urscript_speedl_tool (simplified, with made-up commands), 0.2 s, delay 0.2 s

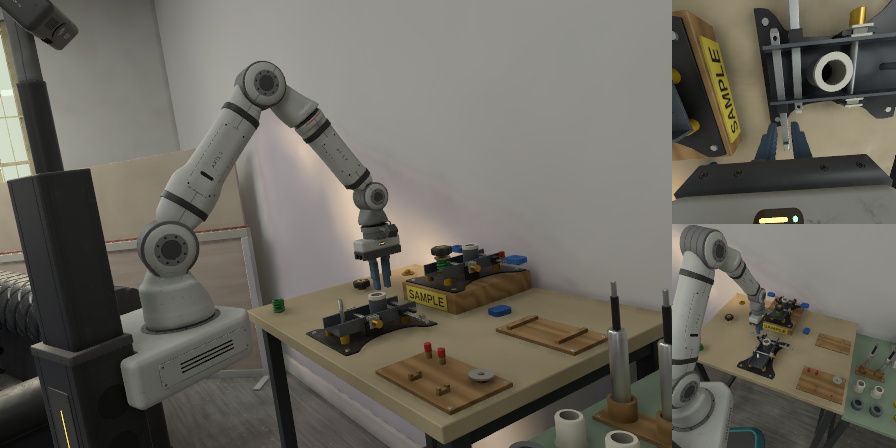R 70 340 1289, 0 100 0, -88 0 -47, 19. Base. Camera 417, -2 13 99, 99 14 0

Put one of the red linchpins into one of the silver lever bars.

speedl(in_tool([0.136, 0.031, -0.048, 0.01, 0.00, 0.95]), a=5)
rq_move(194)
set_base([0.000, 0.000, 0.00])
